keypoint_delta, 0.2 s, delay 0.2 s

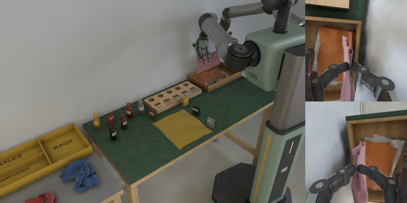R 460 884 1950, -10 99 14, 56 17 -81, 0, tips 0 -9 144, 23 87 142, 0 9 144, -23 78 145. L 298 879 1847, -11 98 15, -56 -18 81, 0, tips 0 -1 144, 23 -78 145, 0 -19 145, -23 -78 145. Base. Camera 1083, -3 57 82, 100 6 0

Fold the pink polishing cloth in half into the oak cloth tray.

R491525509503501499498500507t500506498i500503498m500492497r500500500 L491524512t500494497i500499500m500509497r500500500 B500500500
